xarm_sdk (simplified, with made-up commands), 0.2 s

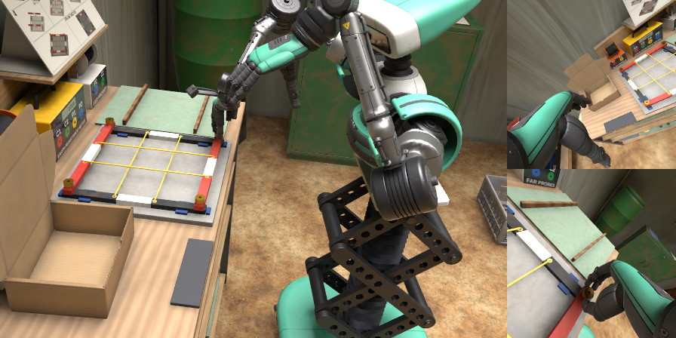R 475 -163 923, 0 0 -100, 9 -100 0, 24, tips 15 27 124, 25 66 126, 6 67 126, -10 43 56, -22 41 51. L 413 323 1268, 0 0 -100, -100 0 0, 96, tips 15 12 123, 21 -106 124, 4 -106 125, -13 -107 122, -28 -104 102. Base. Camera 519 1203 1701, -10 -83 -55, -99 6 9
right.set_servo_cartesian([475.5, -162.5, 922.6, 179.9, 0.2, 5.4])
right.set_gripper_position(209)
right.move_thumb(14.7, 27.4, 123.8)
right.move_index(24.8, 65.6, 125.6)
right.move_middle(5.9, 66.5, 125.8)
right.move_ring(-10.1, 43.4, 55.7)
right.move_little(-21.9, 41.5, 50.6)
left.set_servo_cartesian([412.8, 323.3, 1268.2, -179.9, -0.2, -90.0])
left.set_gripper_position(850)
left.move_thumb(15.0, 12.0, 123.1)
left.move_index(21.1, -105.7, 124.2)
left.move_middle(4.0, -106.2, 125.3)
left.move_ring(-12.5, -106.9, 121.5)
left.move_little(-28.1, -104.4, 102.2)
base.move(0.0, 0.0, 0.0)

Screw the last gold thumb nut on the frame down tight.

right.set_servo_cartesian([476.0, -163.3, 922.1, 179.9, 0.2, 29.0])
right.set_gripper_position(262)
right.move_thumb(14.8, 25.5, 123.8)
right.move_index(24.2, 69.0, 125.6)
right.move_middle(6.0, 70.3, 125.3)
right.move_ring(-10.1, 41.1, 61.5)
right.move_little(-21.5, 39.9, 55.4)
left.set_servo_cartesian([412.8, 323.1, 1268.1, -179.9, -0.2, -90.0])
base.move(-0.1, 0.1, 0.0)
